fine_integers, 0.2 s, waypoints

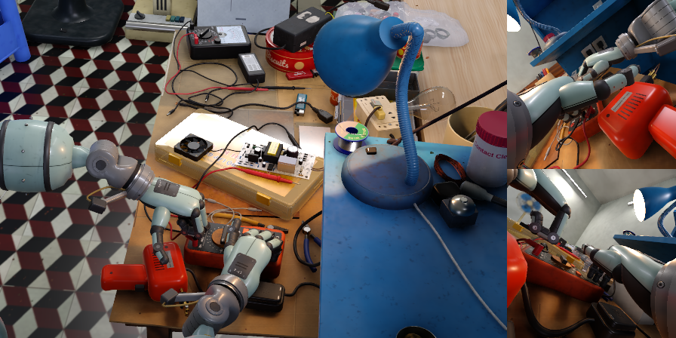R 660 40 35, 67 27 -69, 66 22 72, 0, tips 64 91 85, 23 60 117, 5 63 124, -12 58 117. L 598 135 35, 21 -28 -94, -59 73 -34, 0, tips 113 -35 63, 21 -42 63, 5 -40 64, -10 -38 59. Camera -59 -654 1029, 55 55 -62, 74 -67 6
65961,4034,3536,14726,20893,9141,0,6421,9102,8507,2257,6042,11706,497,6331,12363,-1209,5805,11739,59761,13506,3541,-9867,28276,-5086,0,11286,-3520,6280,2107,-4241,6321,531,-4043,6441,-991,-3777,5889

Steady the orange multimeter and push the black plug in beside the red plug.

65978,3919,3016,14833,20947,9093,11,6419,9106,8507,2231,6096,11709,502,6079,12288,-1245,5627,11718,59922,13540,3015,-9891,28268,-5099,0,11289,-3518,6273,2104,-4235,6322,529,-4034,6438,-990,-3808,5953
